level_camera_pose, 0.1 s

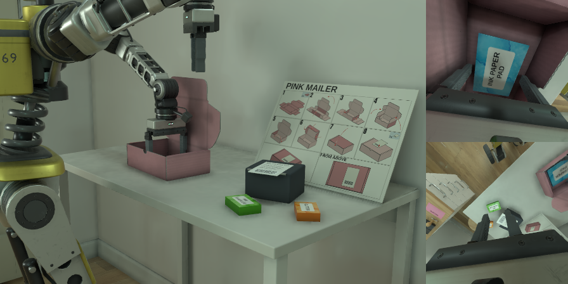R -33 46 1101, 0 100 0, -23 0 97, 34. L -140 335 1449, 0 100 0, -80 -1 -60, 106. Base. Camera 1172, 0 19 98, 100 0 0
R492512525500600500477500597034 L465584612500600500420499440106 B500500500

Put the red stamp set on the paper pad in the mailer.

R492511525 L464571613
